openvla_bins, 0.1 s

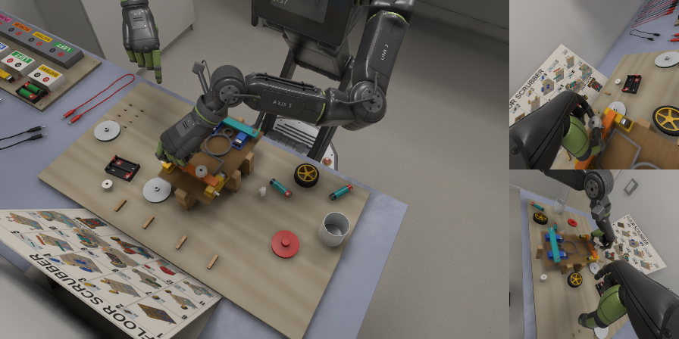R -240 -254 855, -2 53 85, 24 83 -51, 50, tips 15 3 125, 15 91 125, 6 44 74, -10 40 66, -22 39 59. L -169 -25 802, -10 57 81, 87 -35 35, 11, tips 18 -28 107, 18 -63 109, 7 -45 62, -10 -42 56, -22 -42 51. Base. Camera 1639, 2 -53 -85

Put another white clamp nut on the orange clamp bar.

128 128 128 128 128 128 132 128 128 128 128 128 128 128 128 128 128 128 128 128 128 128 128 129 129 129 128 128 0 128 128 128 128 128 128 128 128 128 128 128 128 128 128 128 128 128 128
